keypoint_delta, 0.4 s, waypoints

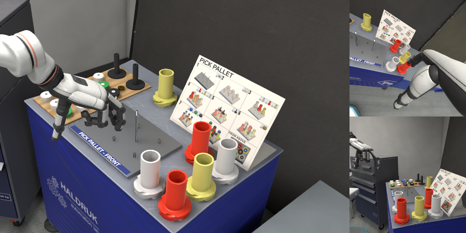R -192 695 880, 0 100 0, 91 0 41, 136, tips 21 -16 175, 33 148 177, 9 149 178, -14 57 94, -30 55 85. Base. Camera 1053, 4 59 81, 100 -6 0

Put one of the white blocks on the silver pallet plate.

R498499498500501500500500500t500500500i500500500m500500500r500500500l500500500 B518507500
